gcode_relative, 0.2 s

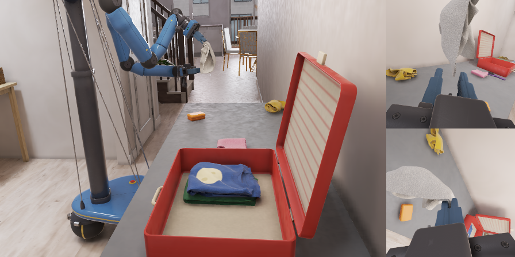R 559 -95 408, 56 -52 -64, 47 -43 77, 3. L 541 9 226, 43 -89 13, -90 -43 0, 30. Base. Camera 109 -2039 574, 18 93 -32, 98 -20 -4

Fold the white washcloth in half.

T1 G91 G1 X0.0 Y0.0 Z0.0 A0.0 B0.0 C0.0 S0.0
